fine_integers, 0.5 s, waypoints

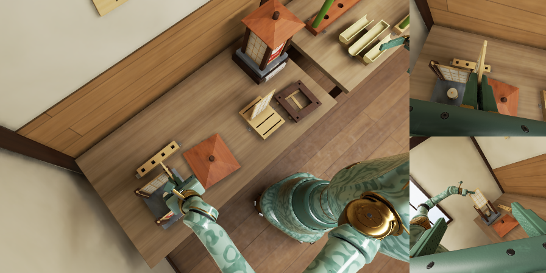R 393 -125 568, 15 99 -7, 92 -17 -35, 110. L 384 649 400, 69 15 -71, 22 -98 1, 4. Base. Camera 248 607 1215, 26 -13 -96, -44 -90 1
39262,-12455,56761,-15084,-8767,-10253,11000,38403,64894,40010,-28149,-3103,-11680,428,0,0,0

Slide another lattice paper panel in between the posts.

39282,-12444,56753,-15085,-8766,-10251,11000,38336,64854,27239,-28138,-3097,-11702,28,-5,10,2
